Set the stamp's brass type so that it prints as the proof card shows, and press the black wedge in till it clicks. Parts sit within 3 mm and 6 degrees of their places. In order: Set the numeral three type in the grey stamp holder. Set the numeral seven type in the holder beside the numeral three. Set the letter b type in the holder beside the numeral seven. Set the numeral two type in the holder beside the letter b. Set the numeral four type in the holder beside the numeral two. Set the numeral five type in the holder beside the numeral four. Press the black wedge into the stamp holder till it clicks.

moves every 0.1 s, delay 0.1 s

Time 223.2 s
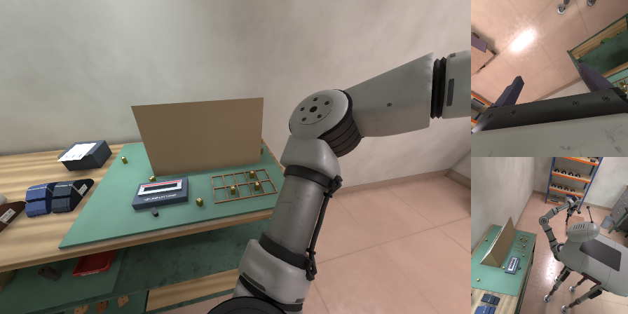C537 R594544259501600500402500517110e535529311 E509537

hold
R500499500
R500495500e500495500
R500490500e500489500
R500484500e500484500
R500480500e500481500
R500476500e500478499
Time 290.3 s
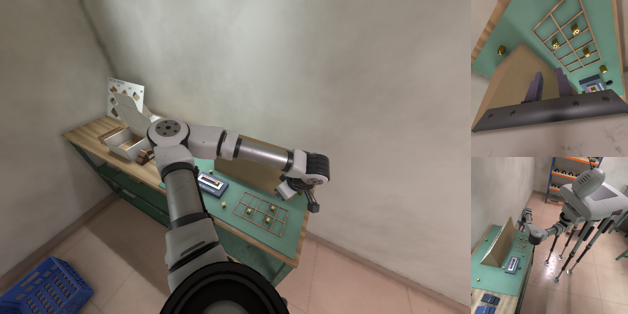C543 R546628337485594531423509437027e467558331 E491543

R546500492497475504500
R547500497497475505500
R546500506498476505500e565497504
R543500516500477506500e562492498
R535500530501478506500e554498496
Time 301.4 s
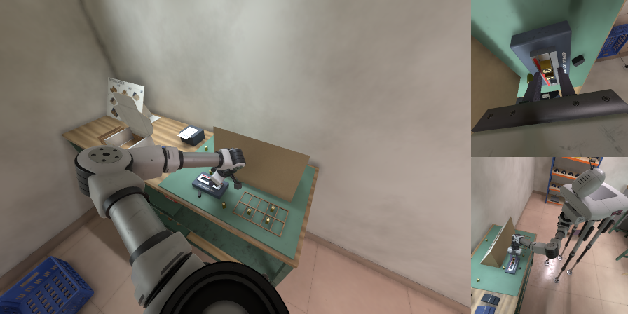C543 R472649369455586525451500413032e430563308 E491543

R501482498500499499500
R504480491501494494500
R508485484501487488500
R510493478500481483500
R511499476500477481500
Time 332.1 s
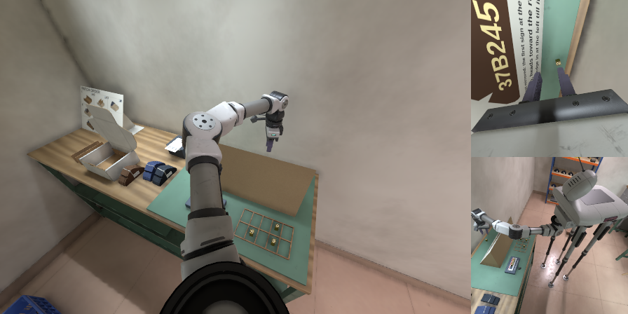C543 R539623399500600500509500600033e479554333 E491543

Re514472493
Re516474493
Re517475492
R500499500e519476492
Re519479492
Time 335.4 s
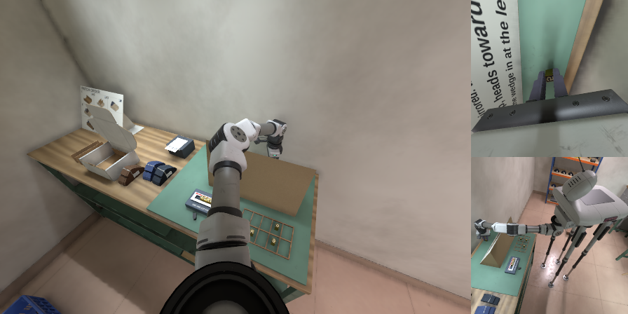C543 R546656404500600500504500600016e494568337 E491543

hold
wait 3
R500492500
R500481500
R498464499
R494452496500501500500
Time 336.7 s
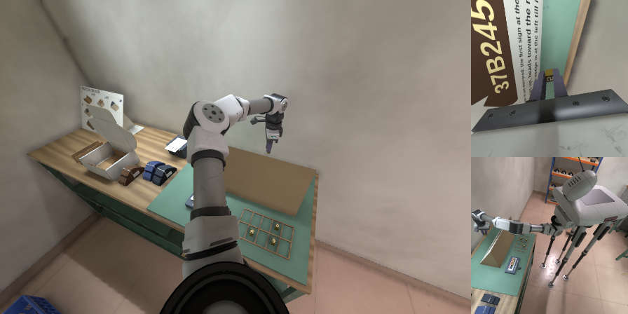C543 R536619397500600500509500600015e477548330 E491543

R470444480499504500500e458498486
R465447477499504500500e458497484
R460452475499504500500e458495480
R454459472499505500500e456490474
R450466470499505500500e456487468
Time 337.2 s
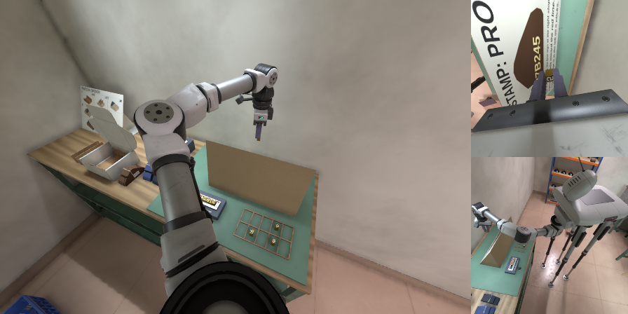C543 R517594385500600500517500599015e456545321 E491543

R447473467499505500500e455487463
R445481465499505500500
R443489465499505500500
R442494465499505500500
R442500465499505500500
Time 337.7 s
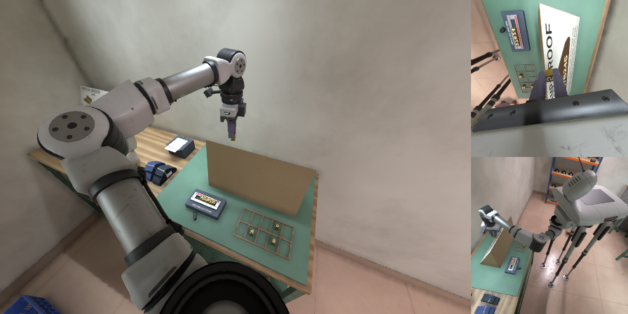C543 R489584368500600500525500597015e433540300 E491543

R442505464500505500500e460511451
R443512465500504499500
R445520467499504499500
R455534472499504500500
R467548479500505501500e481522468
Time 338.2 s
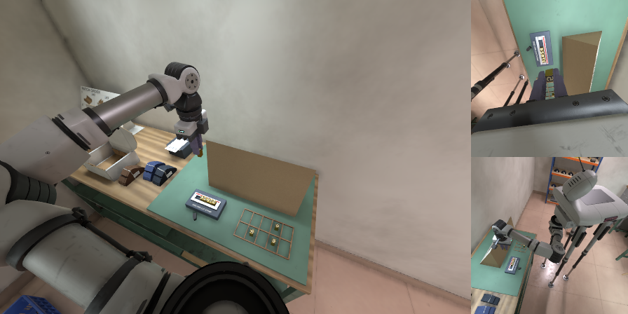C543 R462593352500600500533500595015e415549276 E491543

R482559489500504500500e487523482
R493565496499504500500e491527496
R500567499500504500500
R501566500500503500500
R501559500500502500500
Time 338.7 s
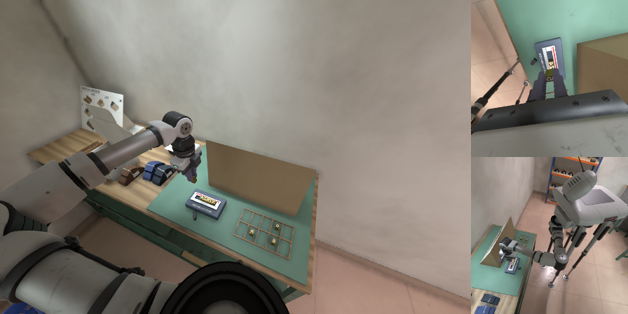C543 R457625348500600500539500592015e410562272 E491543

R500549500
R500533500501501500500
R500519500
R500509499
R500504500
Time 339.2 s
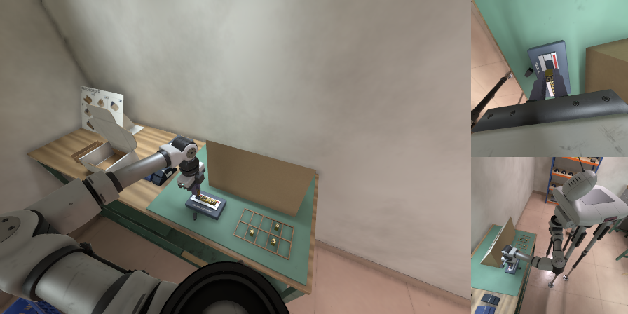C543 R457641349500600500540500591015e409570274 E491543

R500501500
hold
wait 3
R501501500
R502504499
R502508499
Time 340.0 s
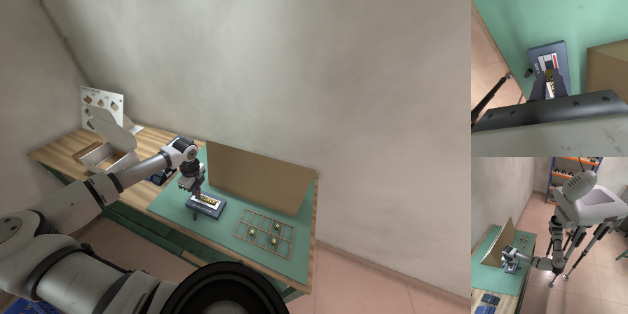C543 R458642348500600500540500592015e409570274 E491543

R501511499
R500511500
R500509500
R500508500
R501507500
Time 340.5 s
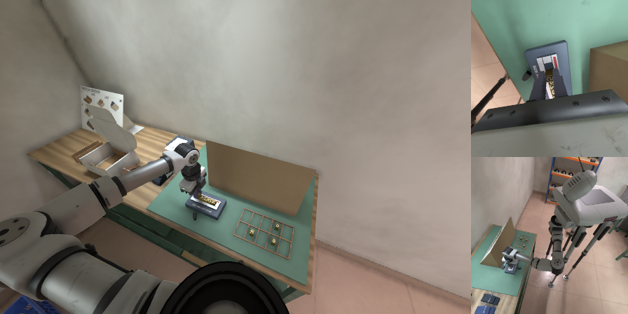C543 R458647348500600500540500592015e409573274 E491543

R501506499
R501505499
hold
hold
hold
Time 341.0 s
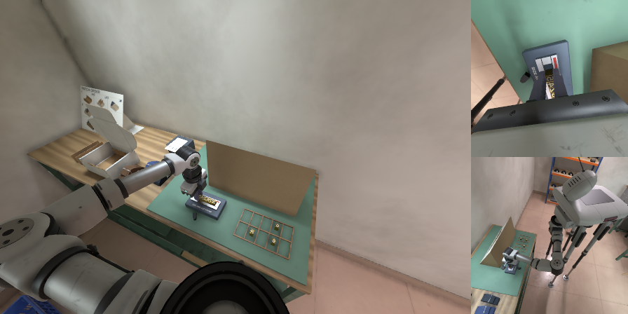C543 R458649348500600500540500592015e409574275 E491543

R500501500500500500517
hold
hold
hold
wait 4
R500491500
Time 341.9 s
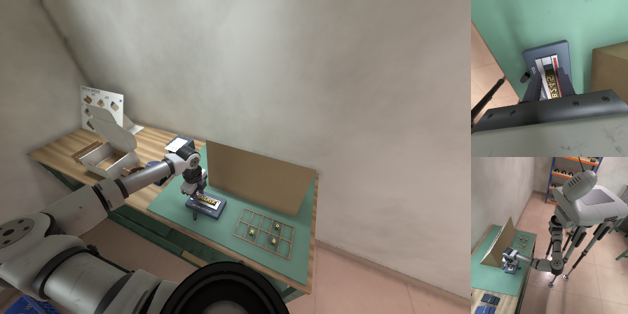C543 R458649348500600500540500592032e409574275 E491543

R500482498501502500492
R499480492503509501500
R498484485506518502500e495494477
R498491480508526503500
R497496478510530504500
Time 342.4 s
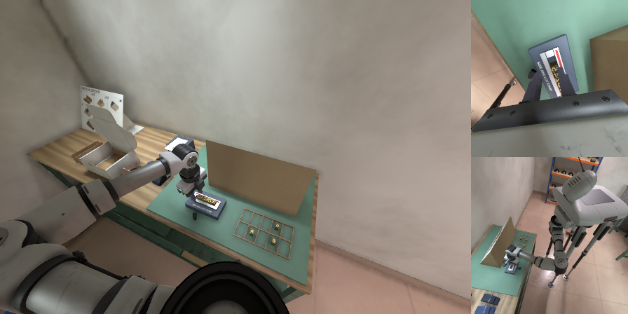C543 R458641343498600508560495580024e407570266 E491543

R497499478510531506500
R497500479510531507500
R498501479510531508500
R497503479509530509500
R498508480508526509500
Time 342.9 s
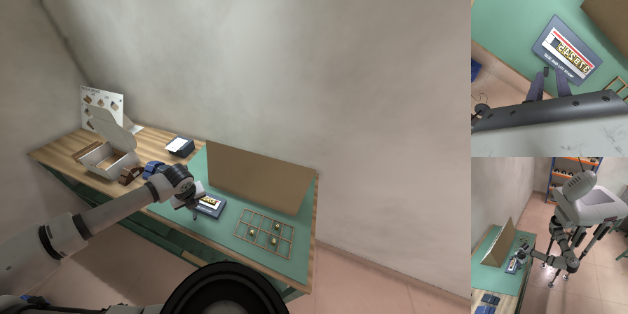C543 R456641332495596527593495536024e406568246 E491543

R498513484506520507500
R499515490503511504500
R499513496501504502500
R500509499
R500505500
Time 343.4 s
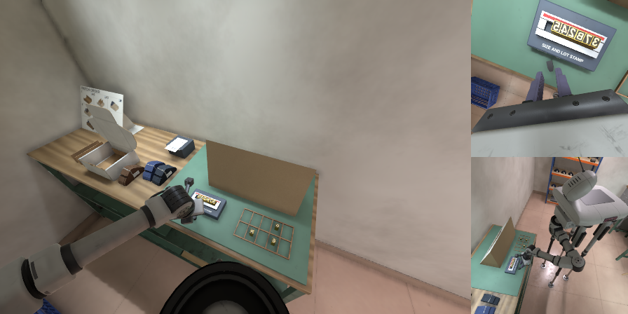C543 R456648327494594534598500517024e406571239 E491543

hold
hold
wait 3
R501505502
R501511505
R500516507
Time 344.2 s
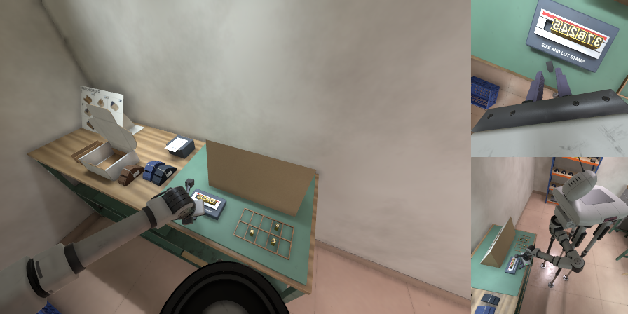C543 R456650328494594534598500518024e405573241 E491543

R499517507
R499516505
R499512504500500500487
R499508503
R500504502
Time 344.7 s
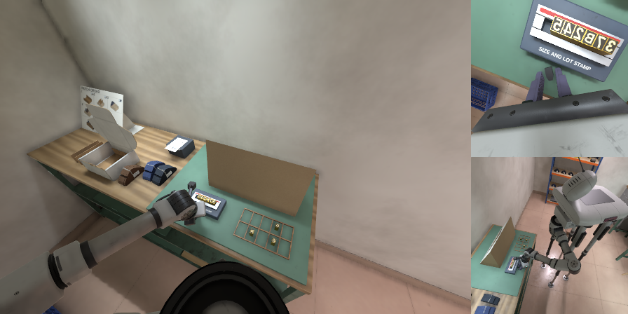C543 R455657331494594534598500518024e405578244 E491543

R500502500
hold
R500501500500500500493
hold
hold
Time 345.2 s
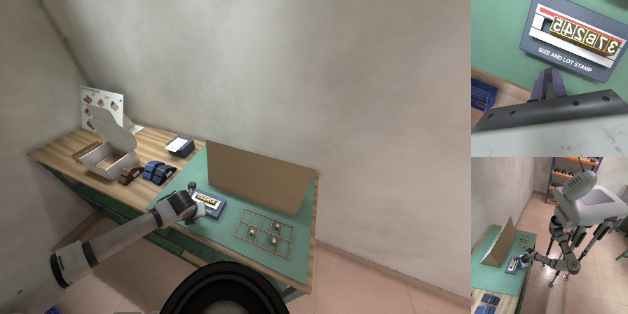C543 R456657331494594534598500518013e405578244 E491543

hold
R500494500
R499487500
R494480498
R487479496
R480487495
R477499495
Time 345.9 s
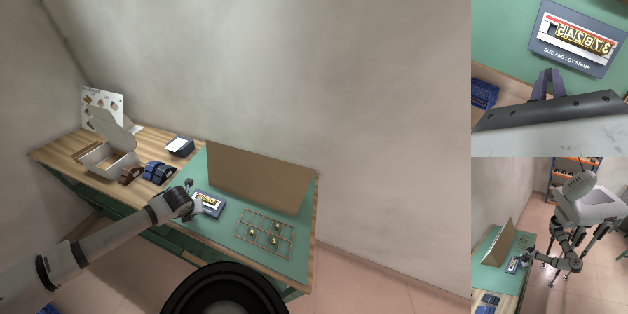C543 R452650330494594534598500518013e406572238 E491543

R484507496
R493509498
R499506500
R500503500
hold
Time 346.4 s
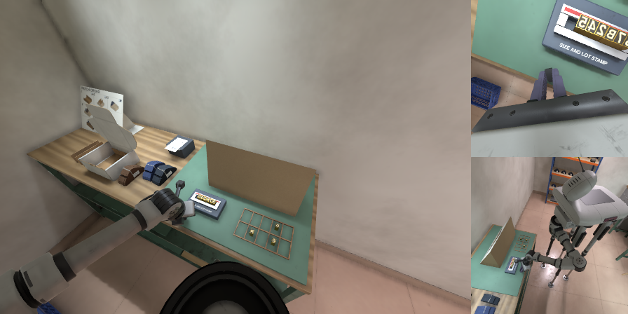C543 R447652329494594534598500518013e406573235 E491543

hold
R500506500
R500511500499500500500
R501512500
R501509500
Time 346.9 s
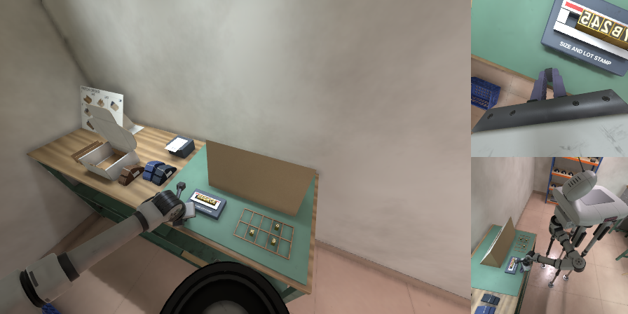C543 R447656329494594533598500518013e406575236 E491543

R500507500
R500505500
hold
hold
R500503500500500499517
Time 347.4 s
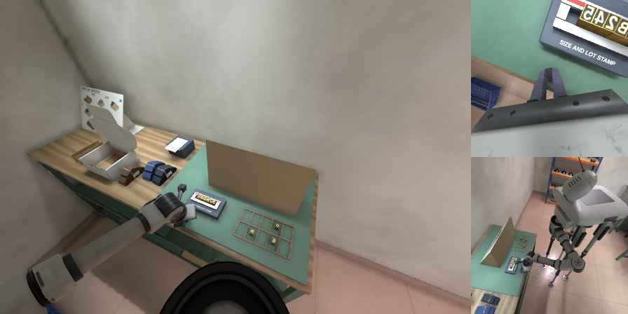C543 R447657329493594534598501518013e406576236 E491543

hold
hold
R500502501499500500500
hold
R500499500
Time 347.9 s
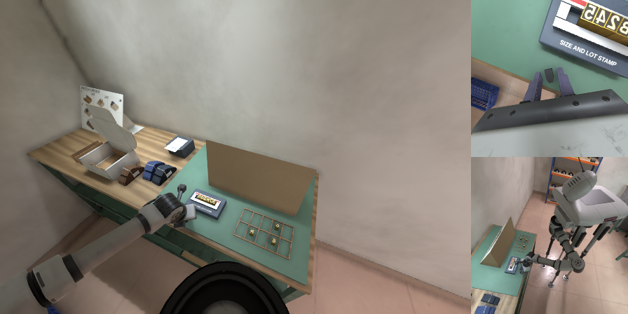C543 R447658329494594533598500518030e406576236 E491543

hold
hold
R500491500
R500483500499500500500
R500480499494500499500
R500483497487500498500
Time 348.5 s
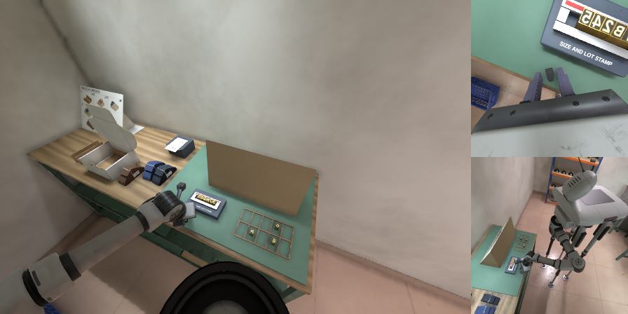C543 R447654329494595532598500518030e406572237 E491543

R500485497483500497500
R500488498481500496500
R500491501480500496500
R500494503480500496500
R500496504480500497500
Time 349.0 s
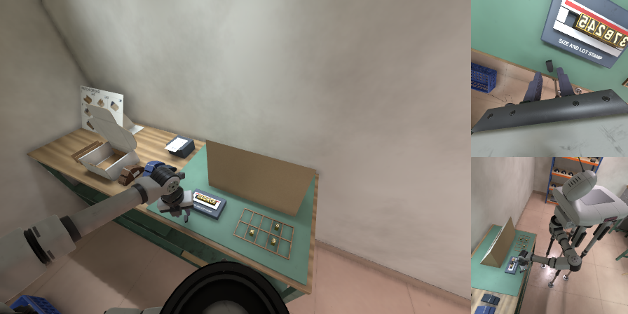C543 R447647328500600501598500518030e406564253 E491543

R499498504480500497500
R499498505480500497500
R499499506480500496500
R499499507480500496500
R498499507480500497500
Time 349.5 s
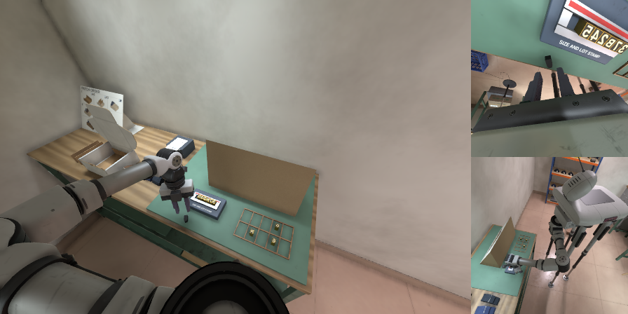C543 R447646331506594467598500518030e410565273 E491543

R498500509482500497500
R498502510486500498500
R499506507492500499500
R499510503
R499508501499500500500
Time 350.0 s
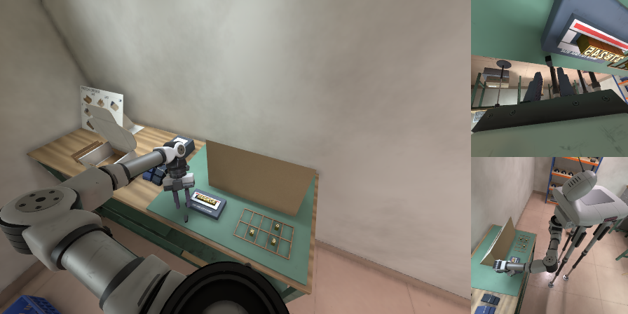C543 R446647335510583445598500518030e414570286 E491543

R500505501
hold
hold
hold
hold
hold
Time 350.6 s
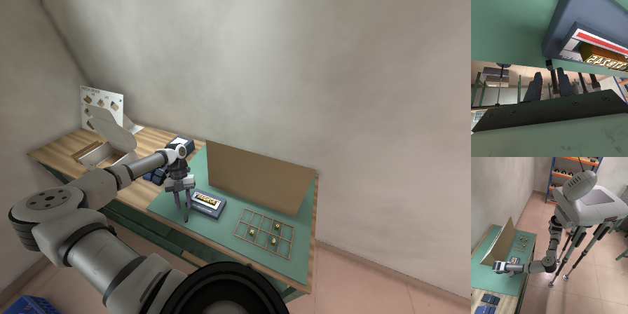C543 R446649335510583445598500518030e414571287 E491543

R501506496
R501512491
R502517489
R502517489
R502514491
R501510493500500500481
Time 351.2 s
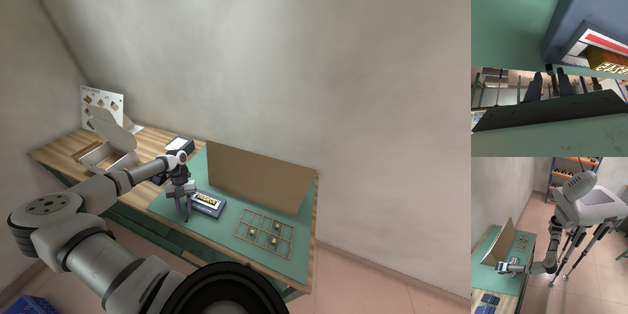C543 R447656331510583445598500518030e413574284 E491543

R501507496
R500504497
R500502498
hold
hold
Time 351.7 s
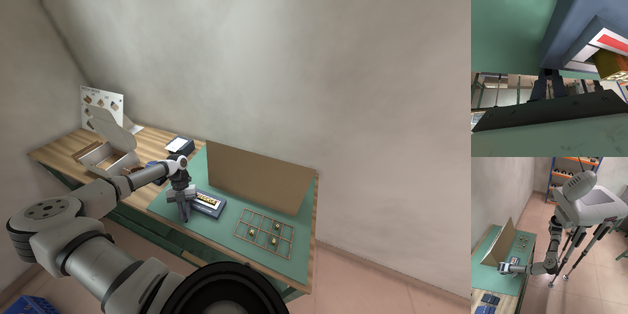C543 R447658329510583445598500518014e413575284 E491543

R500501500500500500493
R500501500500500500493
R500501500500500500493
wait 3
R500492500
R500484500500498501500
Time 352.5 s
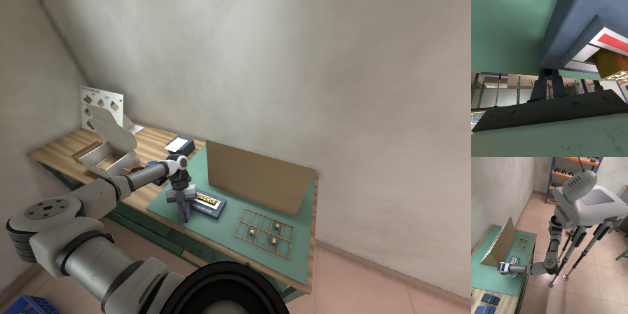C543 R447657329510583445598500518013e413574283 E491543

R496479502499493507500
R493481503496486514500
R489487506495480520500
R487494506494476524500
R486498506495475526500
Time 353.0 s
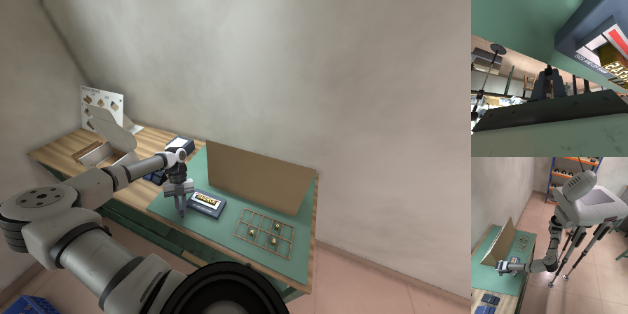C543 R443650331504581442587526542013e415566287 E491543

R487499505495475528500
R488499505496475528500
R489499505497475528500
R489499505498476529500
R489499505499477529500
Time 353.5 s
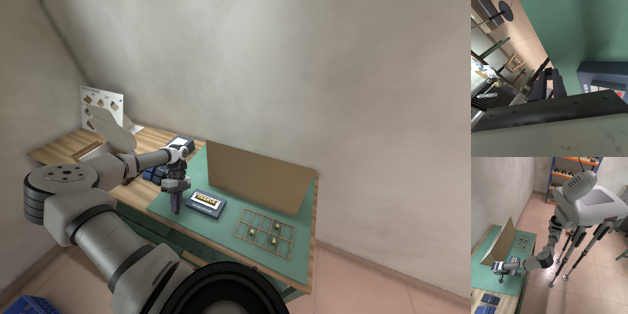C543 R437649333493576435539562568013e421561295 E491543

R489499505499477529500
R489499505500477530500
R489499504501477530500
R489499504502478530500
R489498505502478530500
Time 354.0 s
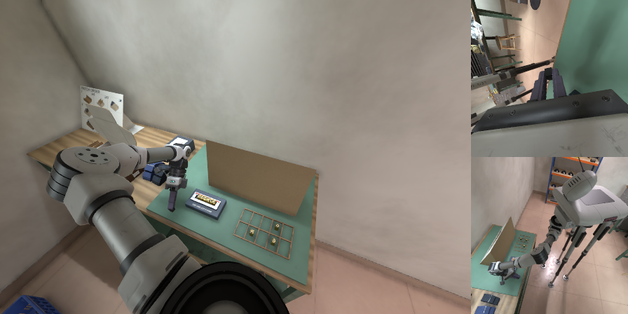C543 R431649335482570430475565572013e427558303 E491543

R489498506503479531500
R489499506504480531500
R488499505504480532500
R487498505505481532500e509504511
R487499506505482531500e510506512
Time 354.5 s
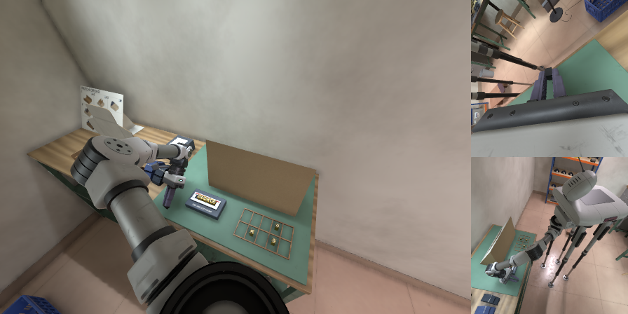C543 R425648338472561426423531556013e434558310 E491543

R487500507505484527500
R488501507505487523500
R491505505503493514500
R495509502501497506500
R498508501
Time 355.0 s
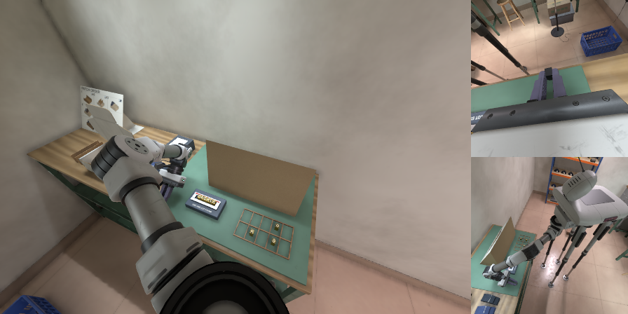C543 R420650341467556424409500540013e438562315 E491543

hold
hold
hold
R500506500501500500500
R500512500
R500513500
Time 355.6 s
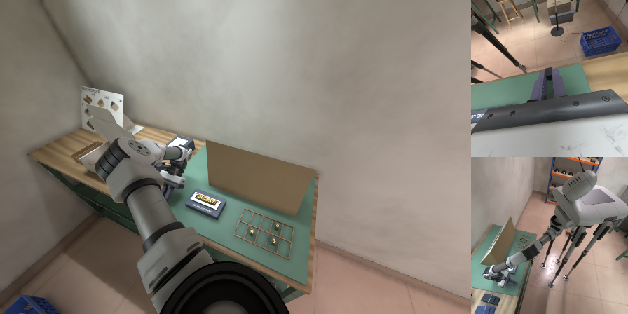C543 R420653341467556424408500540013e437564315 E491543

R500510500
R500507500
R500505500
R500503500
hold
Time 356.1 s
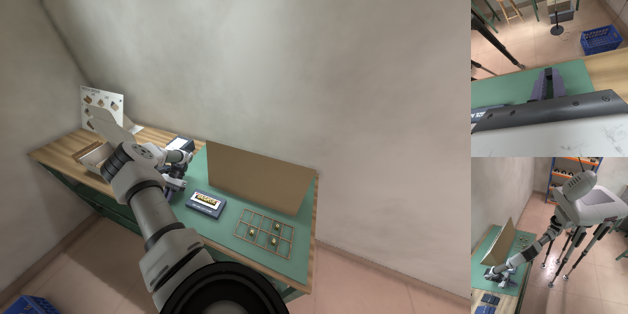C543 R420657341467556424408500540013e438567316 E491543

hold
R501500500500500500517
hold
hold
hold
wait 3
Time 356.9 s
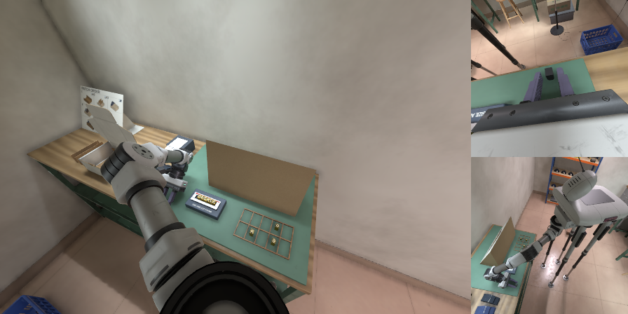C543 R420657341467556424408500540030e438567316 E491543

hold
R500492500
R500484500501501498500
R500481500502504492503
R499485501503509485500
R500491502505514480500e479487476
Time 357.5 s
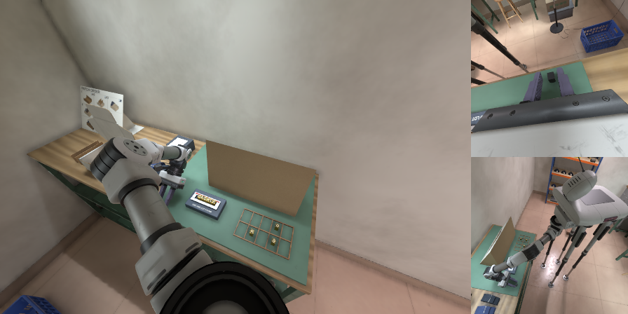C543 R420651341468562428412508546030e435560312 E491543

R501493502506517477500e475489470
R501494502507518476500e476489468
R501494502508519477500e475495467
R501495502508520478500e476497465
R501496502509522479500e480495467
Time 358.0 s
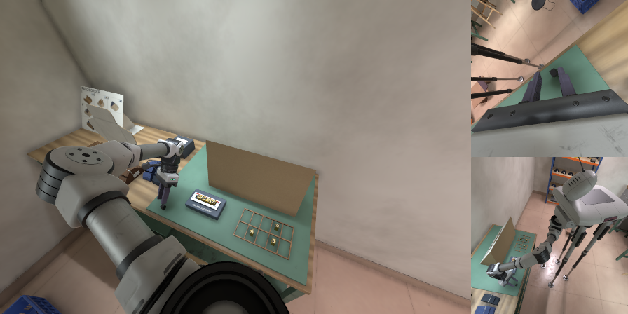C543 R421647342476581447440531574033e423556296 E491543

R500495502509523480500e484492468
R500494502510523482500e484494467
R500495502510523483500e485496467
R501495501511524484500
R500495501511525485500
